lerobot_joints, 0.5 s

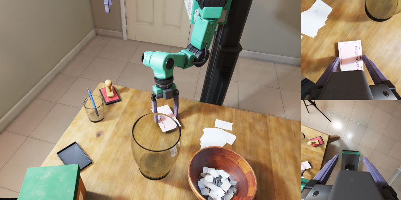R joints 109 6 -90 73 108 -98 68, 494 31 1056, 0 0 -100, 0 -100 0, 80. L joints 0 -4 39 116 -19 -108 65, 239 470 789, -10 25 -96, 94 35 0, 75. Torso joints 735. Camera 314 1075 1455, -1 -72 -69, -100 1 1
{"right_j1.pos": 109.4, "right_j2.pos": 6.5, "right_j3.pos": -90.2, "right_j4.pos": 73.0, "right_j5.pos": 107.9, "right_j6.pos": -97.5, "right_j7.pos": 67.7, "right_grip.pos": 100, "left_j1.pos": 0.0, "left_j2.pos": -4.0, "left_j3.pos": 39.1, "left_j4.pos": 116.4, "left_j5.pos": -18.6, "left_j6.pos": -107.9, "left_j7.pos": 64.6, "left_grip.pos": 94, "t1.pos": 734.9}

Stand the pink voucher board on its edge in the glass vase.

{"right_j1.pos": 109.4, "right_j2.pos": 6.4, "right_j3.pos": -90.1, "right_j4.pos": 72.9, "right_j5.pos": 107.9, "right_j6.pos": -97.6, "right_j7.pos": 67.7, "right_grip.pos": 100, "left_j1.pos": -3.0, "left_j2.pos": -9.2, "left_j3.pos": 20.8, "left_j4.pos": 120.1, "left_j5.pos": -22.7, "left_j6.pos": -107.0, "left_j7.pos": 60.4, "left_grip.pos": 90, "t1.pos": 734.1}
